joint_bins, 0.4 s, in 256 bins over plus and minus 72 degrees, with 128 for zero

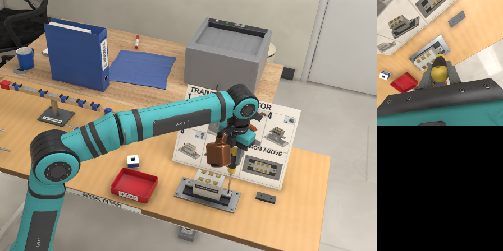R joints 45 11 76 0 92 150, 558 -500 212, 1 -1 -100, -26 -97 0, 31. Camera -531 -771 1230, 72 29 -63, 41 -91 6

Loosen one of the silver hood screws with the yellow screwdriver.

128 128 128 128 128 43 50
